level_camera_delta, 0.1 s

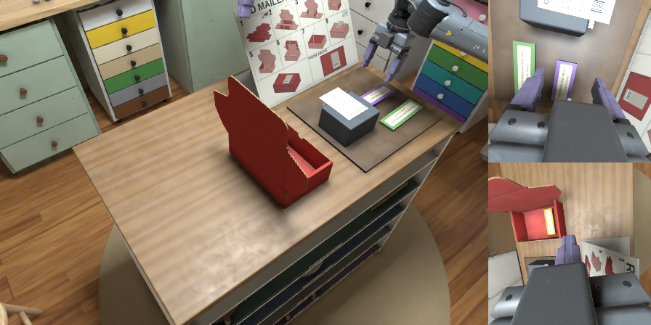R 0 472 856, -19 88 -45, -62 25 75, 0. L 381 657 875, -20 97 -15, -61 0 79, 76. Base. Camera 787, 0 78 63, 100 0 0

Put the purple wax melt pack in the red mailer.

R500500500500500500501 L537529524501500499500 B500500500
